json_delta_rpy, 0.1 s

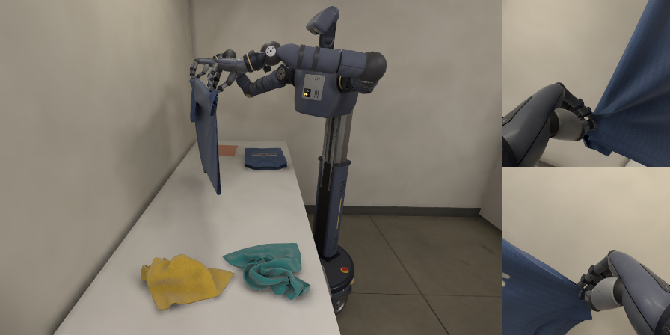R 503 -483 1372, 54 -19 -82, 77 -27 57, 0, tips 12 37 124, 22 52 126, 3 52 128, -12 47 122, -27 49 109. L 701 80 1372, 54 -19 -82, -45 76 -47, 0, tips 17 -39 125, 22 -54 127, 2 -51 126, -13 -47 122, -28 -49 110. Base. Camera 1183 939 1487, -55 -74 -38, -80 60 0

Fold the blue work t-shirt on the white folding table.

{"right": {"position": {"x": 2.4, "y": 1.7, "z": 0.3}, "rotation": {"roll": -0.2, "pitch": 0.2, "yaw": 0.4}}, "left": {"position": {"x": 0.1, "y": 2.7, "z": -0.1}, "rotation": {"roll": -0.1, "pitch": 0.0, "yaw": 0.3}}}
